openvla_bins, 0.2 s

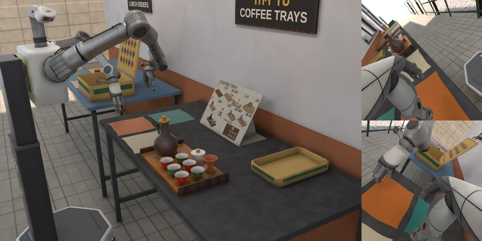R -182 -198 2089, 5 93 36, -43 -30 85, 76, tips 11 5 134, 26 97 136, 7 97 135, -11 43 71. L -394 -80 2193, 9 92 37, -38 -32 87, 74, tips 11 -6 134, 26 -96 136, 7 -95 136, -11 -43 71. Base. Camera 828, -4 -93 -36

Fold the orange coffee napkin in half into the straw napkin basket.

128 128 128 128 128 128 186 128 128 128 128 128 128 128 128 128 128 128 128 126 131 123 122 118 131 182 128 128 128 128 128 128 128 128 128 128 128 128 128 128 128
